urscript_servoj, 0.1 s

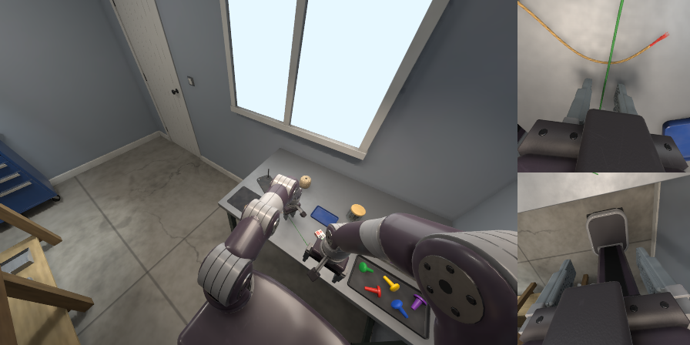R joints -41 11 21 122 0 27 41, 286 4 1133, 0 0 -100, 0 -100 0, 94. L joints 6 86 2 58 0 34 55, 554 245 862, -1 0 -100, 88 -47 -1, 36. Torso joints 888. Camera 8 51 1767, 57 43 -70, 61 -79 0
servoj([-0.7083, 0.1944, 0.3623, 2.1230, -0.0023, 0.4625, 0.7104]) # right
rq_move(0) # right
servoj([0.1127, 1.5046, 0.0327, 1.0151, -0.0007, 0.5941, 0.9664]) # left
rq_move(157) # left
set_torso([0.888])

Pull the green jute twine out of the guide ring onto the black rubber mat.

servoj([0.1136, 1.5009, 0.0355, 1.0210, 0.0003, 0.5901, 0.9646]) # left
rq_move(255) # left
